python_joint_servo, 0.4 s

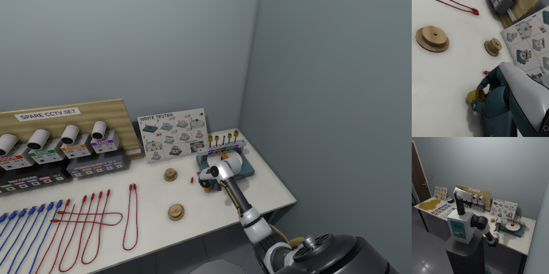R joints 9 16 99 38 -77 -35, 468 -249 49, 0 0 -100, 78 63 0, 11, tips 15 28 124, 15 64 125, 7 43 67, -10 41 59, -21 40 54. Torso joints 420. Base. Camera 71 -43 736, 70 -35 -62, -45 -89 0
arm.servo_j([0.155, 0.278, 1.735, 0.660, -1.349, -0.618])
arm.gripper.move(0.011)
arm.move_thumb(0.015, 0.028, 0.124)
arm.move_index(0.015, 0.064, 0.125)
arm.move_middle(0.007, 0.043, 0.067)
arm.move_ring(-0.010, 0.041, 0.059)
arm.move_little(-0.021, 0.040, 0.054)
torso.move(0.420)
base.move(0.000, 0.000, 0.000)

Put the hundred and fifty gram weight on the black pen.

arm.servo_j([0.275, 0.396, 1.794, 0.695, -1.452, -0.400])
arm.gripper.move(0.000)
arm.move_thumb(0.016, 0.040, 0.121)
arm.move_index(0.017, 0.052, 0.122)
arm.move_middle(0.007, 0.044, 0.063)
arm.move_ring(-0.010, 0.042, 0.056)
arm.move_little(-0.021, 0.040, 0.052)
